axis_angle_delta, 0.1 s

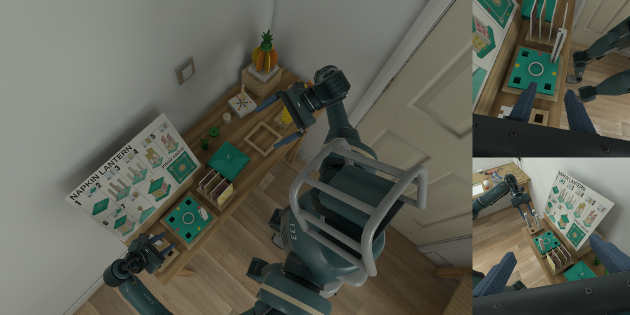R 300 -171 501, 57 62 -53, 78 -62 11, 110. L 471 226 202, -18 -66 -73, -96 27 0, 42. Base. Camera 205 239 1247, 17 -35 -92, -90 -44 1

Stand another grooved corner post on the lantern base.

right position: 0.0 0.0 0.0
left position: 1.5 4.8 -0.6; rotation: 1.00 -0.04 0.04 0.2
base: 0.0 0.0 0.0
